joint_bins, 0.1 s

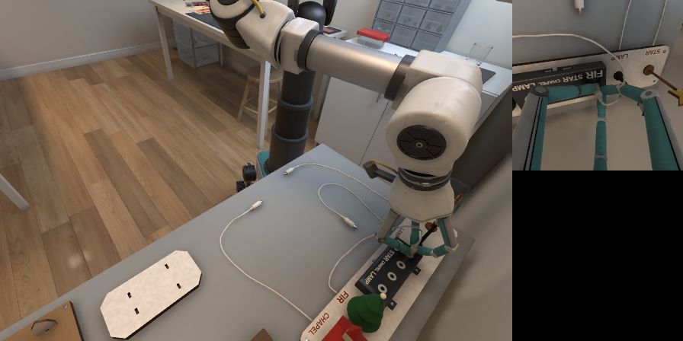R joints 51 13 -60 65 61 -71 -46, 682 7 51, 10 36 -93, 6 93 37, 5, tips 0 -8 196, 5 7 198, -3 10 198. Torso joints 481. Base. Camera 853 -349 473, -70 17 -70, 19 98 5

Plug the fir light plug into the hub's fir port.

128 128 128 128 128 128 128 57 128 128 128 128 128 128 128 128 128 128 128 128 128
